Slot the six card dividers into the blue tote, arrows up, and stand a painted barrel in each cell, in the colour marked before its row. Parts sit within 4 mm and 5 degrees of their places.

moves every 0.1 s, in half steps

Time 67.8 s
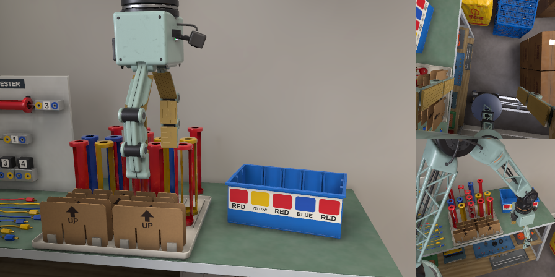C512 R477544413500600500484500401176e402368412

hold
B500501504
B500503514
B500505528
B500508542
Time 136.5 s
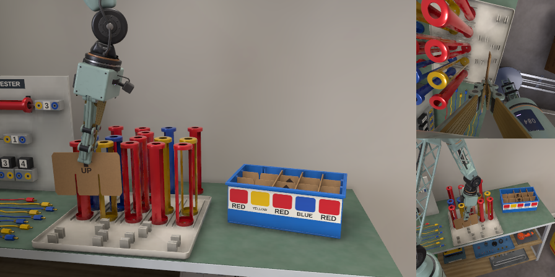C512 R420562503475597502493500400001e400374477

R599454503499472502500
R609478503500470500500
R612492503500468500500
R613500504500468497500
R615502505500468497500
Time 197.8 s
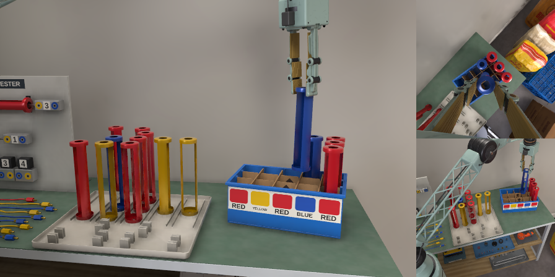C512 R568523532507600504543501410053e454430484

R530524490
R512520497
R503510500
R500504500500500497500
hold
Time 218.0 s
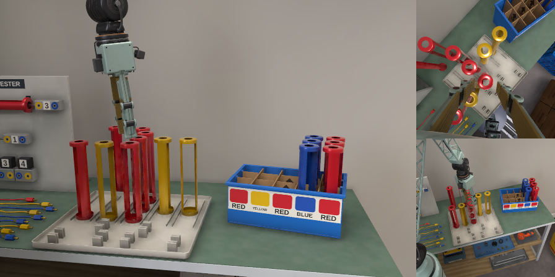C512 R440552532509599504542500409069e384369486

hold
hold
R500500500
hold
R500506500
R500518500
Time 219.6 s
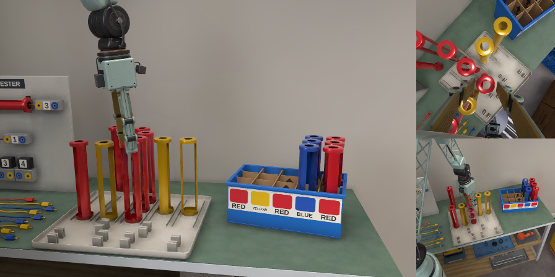C512 R440563532509600504542500409069e390374492

hold
hold
hold
hold
R500492500500500500493
R500478500500500500504
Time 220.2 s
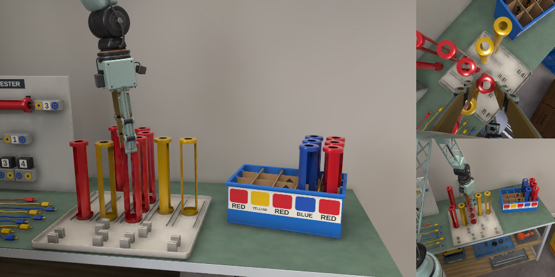C512 R440562532509600504542500409053e390374491

R500452500
R500424500
R504402498
R514392495
R532396494
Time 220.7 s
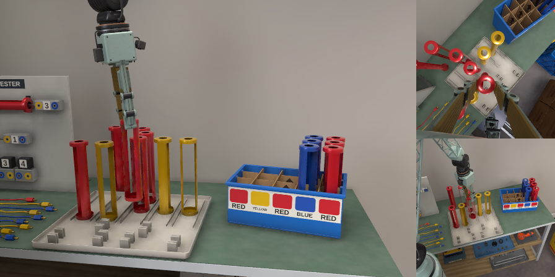C512 R441542532509599504542500409053e379365481

R555408491
R577428489
R595448485
R605468482
R611486480
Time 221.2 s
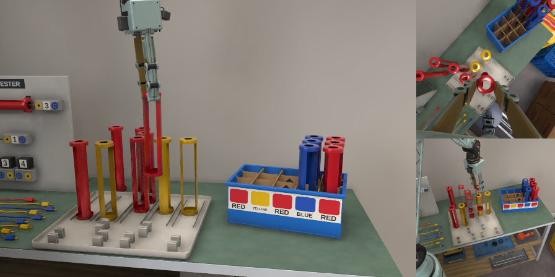C512 R461524528507600504542501409053e382363473

R614498479
R616500481
R613502484
R614502487
R616502493
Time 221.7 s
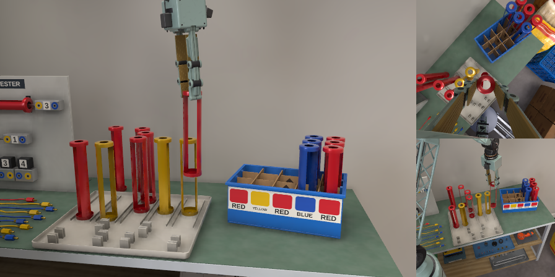C512 R490524524507600504542501409053e399372474

R616502501
R614502509
R615502515
R614502522
R611504530
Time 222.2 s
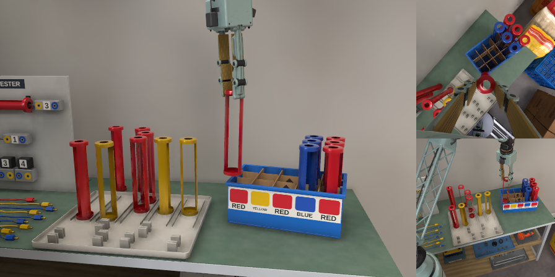C512 R519524526506600504542501409053e419387477

R608504540
R606504546
R603504554
R600504560
R594502562
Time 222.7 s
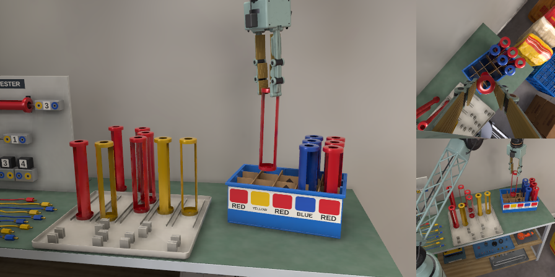C512 R546524538506600503542500409053e438409486

R588504560
R573506553
R557514544
R538516529
R521518516
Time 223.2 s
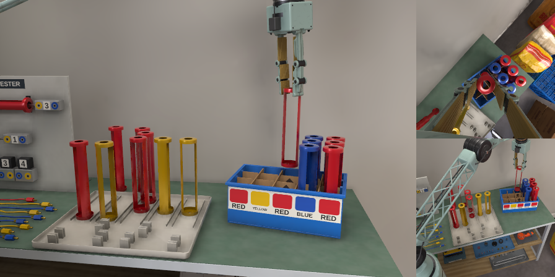C512 R563525550508600503542500409053e451433495

R507514508
R500510503
hold
R500502500
hold
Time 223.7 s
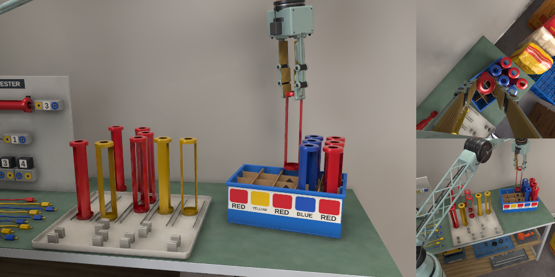C512 R564528551509600504542500409053e451433495

hold
hold
R497504500
R494508501
R496516499
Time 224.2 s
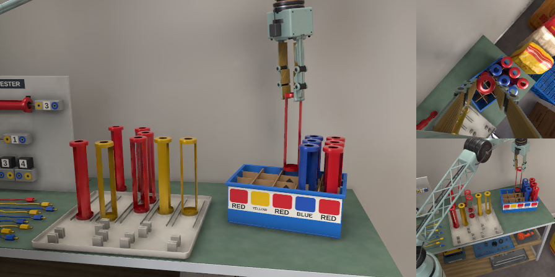C512 R563529551509600504542500409053e451433495

R498522499
R500536500
R500548500
R500566500
R500582500
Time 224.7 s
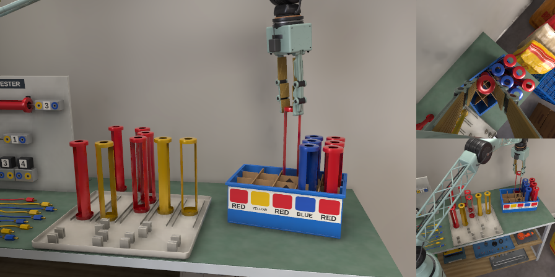C512 R563542551508600504542500409053e452435495

R502586501
R500578500
R500564500
R498550499
R500532500
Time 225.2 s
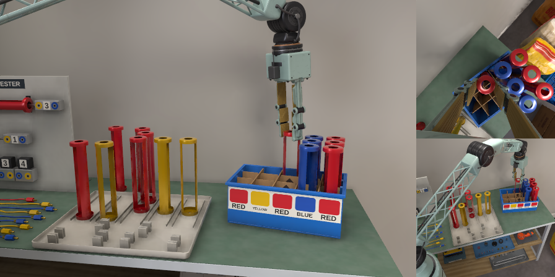C512 R563560551509600504542500409053e454441497

R498520499500500500516
R500512500
hold
hold
hold
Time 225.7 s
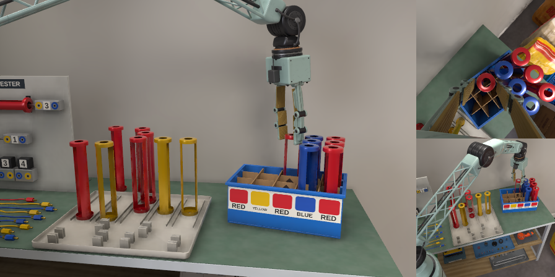C512 R563562551509600504542500409069e455442497

hold
hold
R500486500
R500470500
R494450501
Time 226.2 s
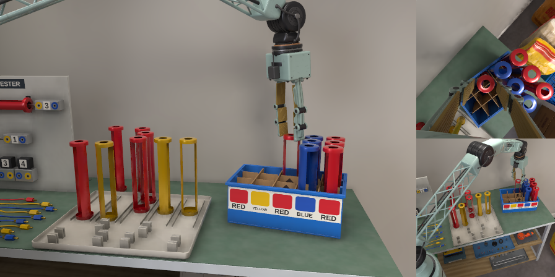C512 R563558551509600504542500409069e454441497

R488444503
R468454506500498500500
R445474509499494502500
R420488512499492502500
R401494514498490503500
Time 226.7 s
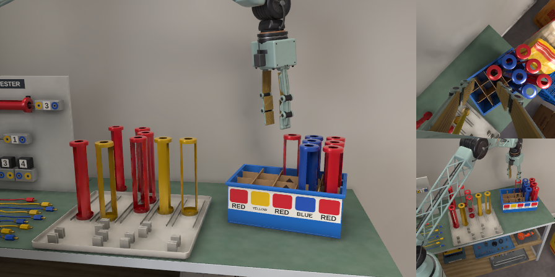C512 R550550553509599505546500411069e446427497

R388494517498490503500
R389496520496490505500
R387498519496488505500
R387498519497488508500
R387498516497488508500
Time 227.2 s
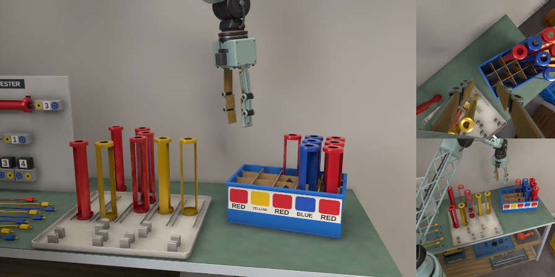C512 R520549558507600504555499416069e429407499

R388496517497490508500
R387498519498490506500
R389498520498488506500
R388498517497488508500
R390496519497490508500
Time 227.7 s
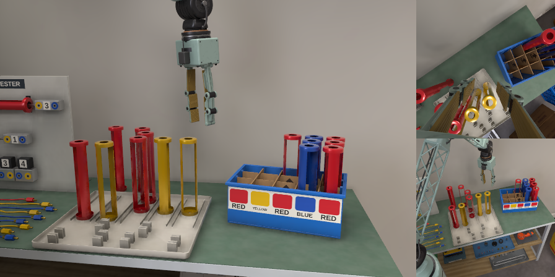C512 R494549562506600503562499421069e414394501

R389498520497490508500
R387498519497488508500
R388498517498488506500
R390498519498490506500
R395498518498490506500
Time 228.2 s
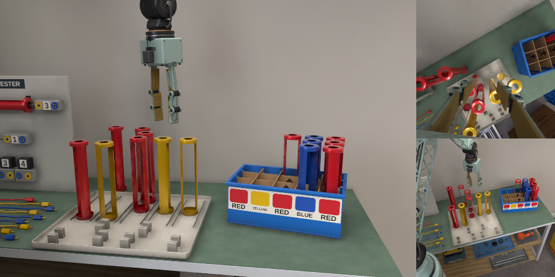C512 R462548567503600501570499428069e398385504

R405500518497490508500
R425504513498492506500
R446510511498494506500
R471518505
R488520503
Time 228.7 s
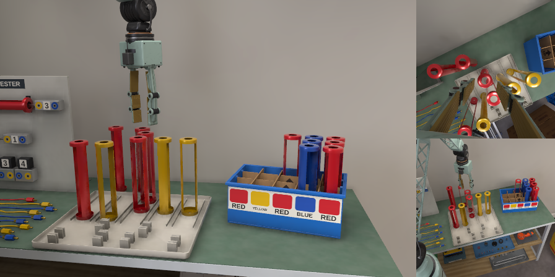C512 R447550569501600500573499432069e390382507

R497514500
hold
hold
hold
R499512502
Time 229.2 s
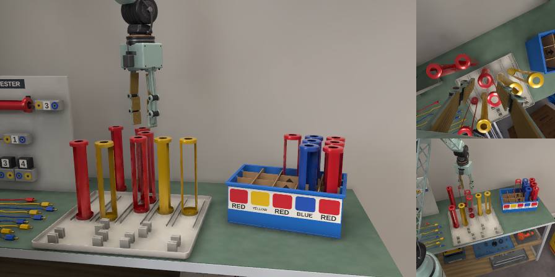C512 R447552569500600500573500432069e391383508

R499526502
R499542502
R500546500
R500538500
R500526500
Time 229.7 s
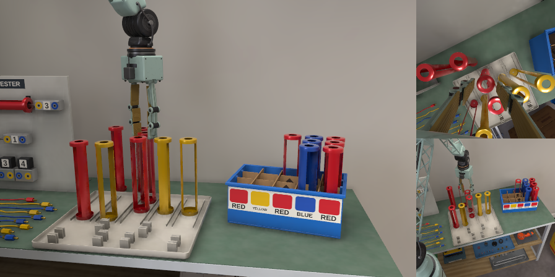C512 R447562569500600500573500432069e394388512

R500510500
hold
hold
R498500499500500500478
hold
hold
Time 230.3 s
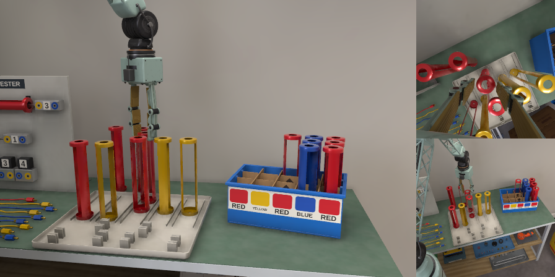C512 R446562569500600500573500432068e395388512

hold
hold
hold
R500498500
R500488500500500500494
R500470500
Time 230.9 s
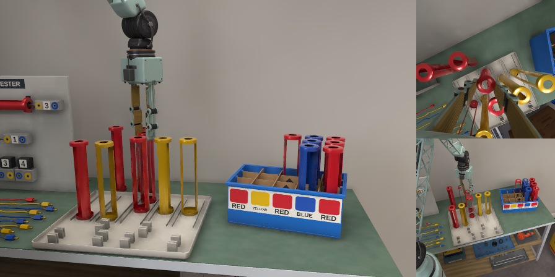C512 R446562569500600500573500432052e395388512

R500442500
R502418501
R504400501
R514396501
R527400501500502500500
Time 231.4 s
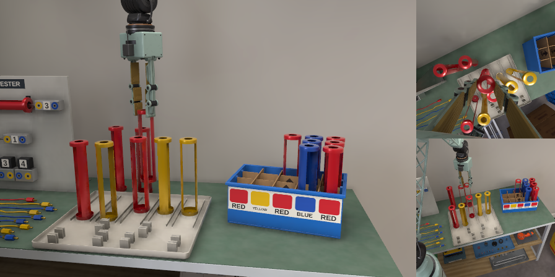C512 R447541569500600500573500432052e387379503

R543410500500504500500
R563430500500506500500
R578452500500508500500
R596476500500510500500
R605492498498510499500
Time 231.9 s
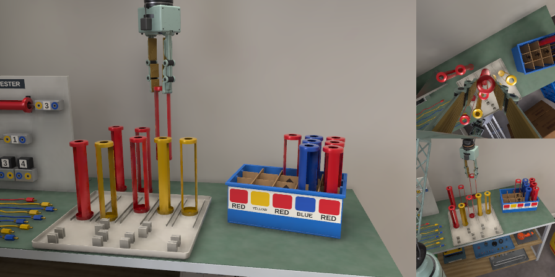C512 R464524569499600500569501428052e392379499

R610500491500510497500
R609504486501510496500
R607502479502510497500
R608502474501510496500
R607502469501510496500
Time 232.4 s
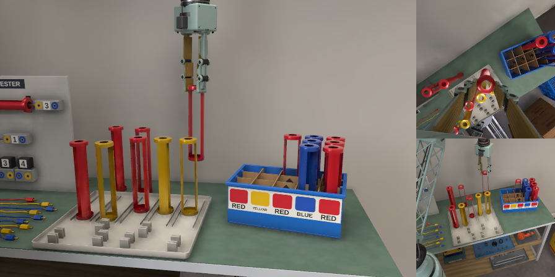C512 R492524565498600500563501422052e409390500

R605502465501510496500
R603502461501512496500
R602502460501512496500
R599500457501510496500
R599500453501510496500
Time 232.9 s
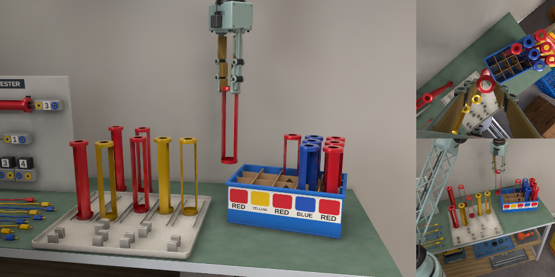C512 R518524556499600500555501416052e425401496

R601504451500510497500
R599502453500510497500
R598502454500510497500
R597500453499510494500
R591502457501510496500
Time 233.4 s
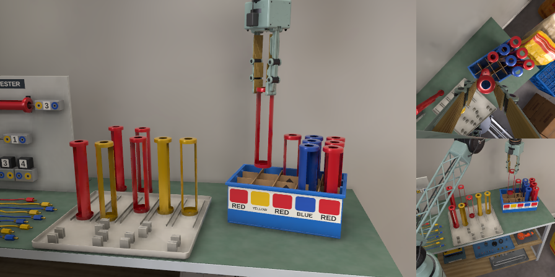C512 R544524543499600500547501412052e441416491

R580504461500508497500
R563508470500506497500
R544514479500506497500
R523516490
R510514497
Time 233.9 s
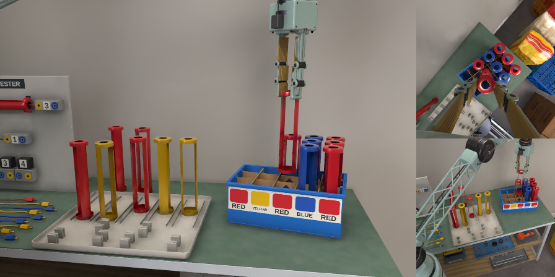C512 R558526536499600501542501409052e452429488

R501510498
R500506500
hold
R500502500
hold
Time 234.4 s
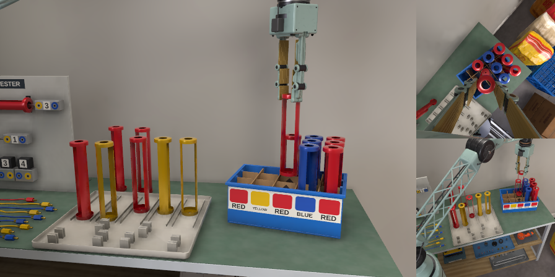C512 R558528536500600500542500409052e451429488

hold
hold
R500502500
R498506499
R498516499
R500524500
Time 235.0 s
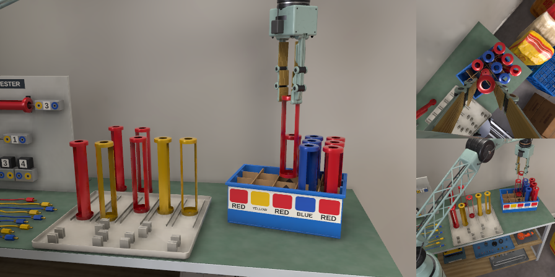C512 R558529536500600500542500409052e451429488

R500536500
R500548500
R500566500
R500580500
R500586500
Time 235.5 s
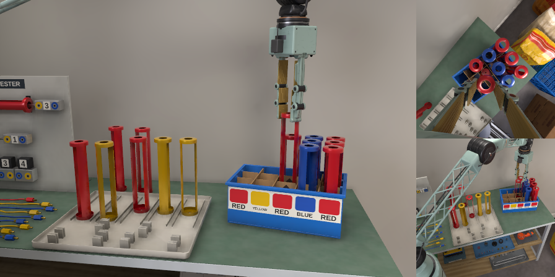C512 R558544536499600500542500409052e454433489

R500580500500500497500
R500564500
R500546500
R500530500
R500524500500500500516
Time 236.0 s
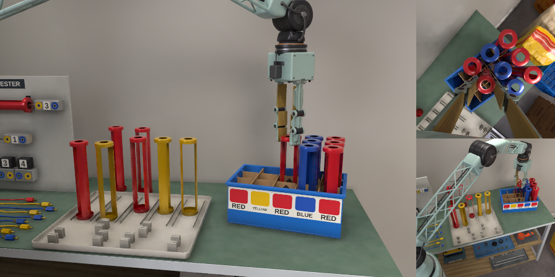C512 R558560536500600500542500409052e456438490

hold
hold
R500500500
hold
hold
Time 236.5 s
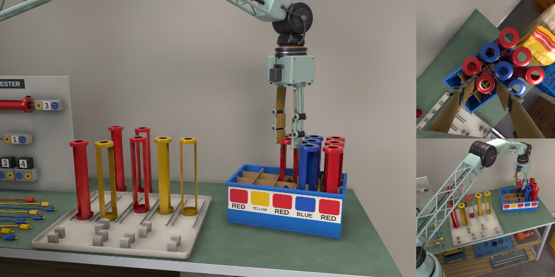C512 R558561536500600500542500409068e456439491

hold
hold
hold
hold
hold
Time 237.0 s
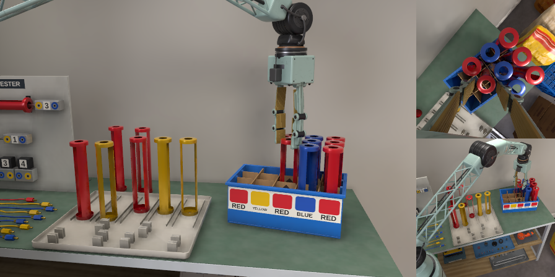C512 R558561536500600500542500409069e456439491

hold
hold
hold
hold
R500486500
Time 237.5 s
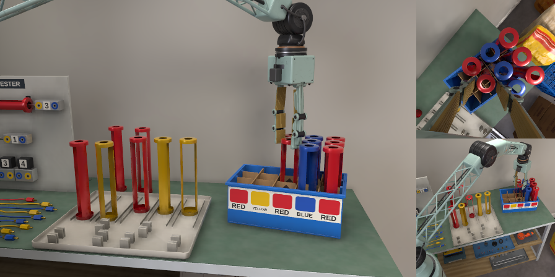C512 R558561536500600500542500409069e456439491

R500470500
R494452501
R489446501
R469454504
R448470508
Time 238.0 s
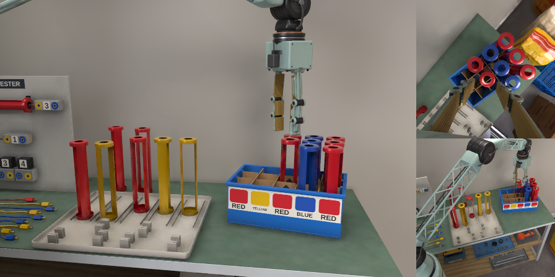C512 R556551536501600500542500409068e452431490

R420488512
R401494514
R389496513
R389496513
R388498515
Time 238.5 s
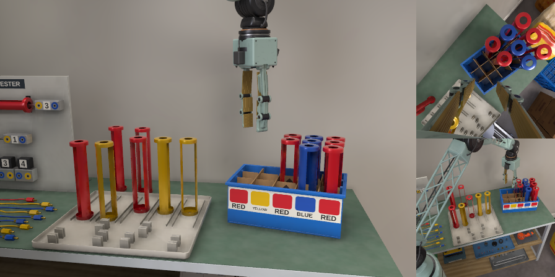C512 R531549539502600500542499409068e436410491

R389498516
R389498516
R388498515
R388496515
R388496515
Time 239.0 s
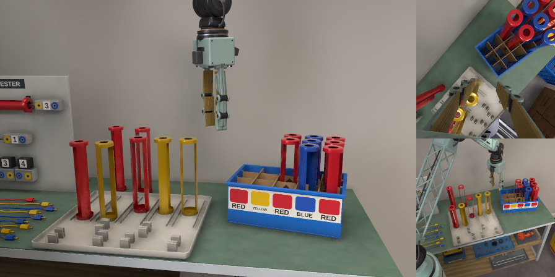C512 R502549543502600500542499409068e419394492

R389498516
R389498516
R389498516
R389498516
R389498516
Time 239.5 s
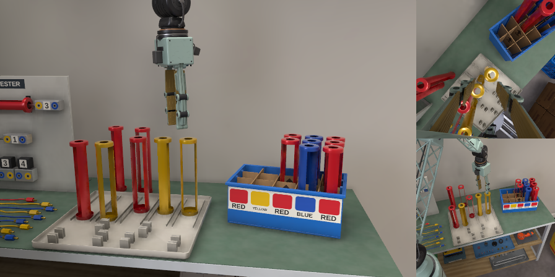C512 R472548547502600500542499409068e403383494

R391498514
R396498514
R406500514
R425504513
R447512510
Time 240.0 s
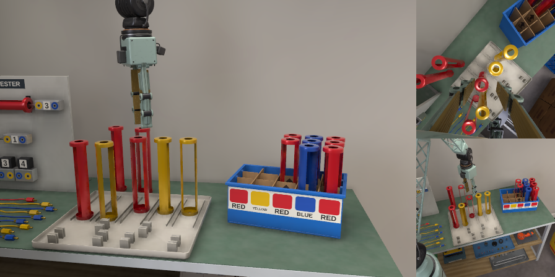C512 R449548550502600500542499409068e389375496

R472518506
R489520504
R497512500
hold
hold
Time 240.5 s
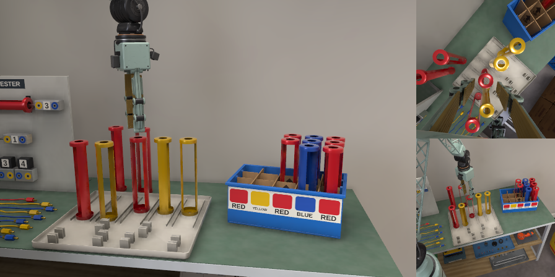C512 R443551551501600500542499409068e389376498

hold
R502502501
hold
hold
hold
hold
